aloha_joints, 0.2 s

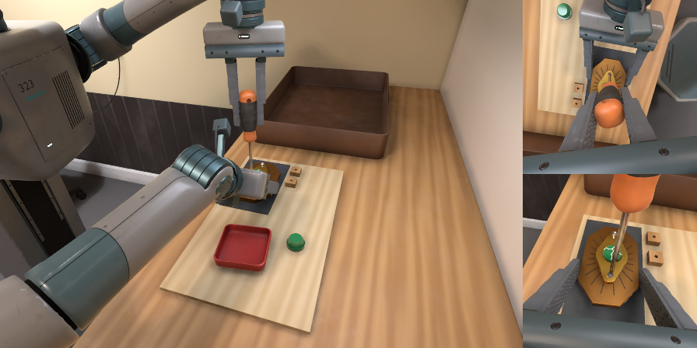R joints 77 50 -79 116 -82 45 -20, 583 -67 829, 16 76 -63, 98 -20 0, 88. L joints 115 5 -94 80 -65 93 -9, 581 -71 992, 0 0 -100, -99 -12 0, 33. Torso joints 522. Base. Camera 674 -622 1256, -10 81 -58, 99 11 -2
[2.014, 0.091, -1.632, 1.396, -1.137, 1.629, -0.149, 0.25, 1.337, 0.880, -1.377, 2.016, -1.433, 0.791, -0.356, 0.68, 0.522, 0.000, 0.000, 0.000]

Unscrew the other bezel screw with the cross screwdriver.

[1.965, 0.091, -1.560, 1.389, -1.196, 1.685, -0.759, 0.00, 1.335, 0.881, -1.377, 2.017, -1.434, 0.787, -0.356, 0.61, 0.523, 0.000, 0.000, 0.000]
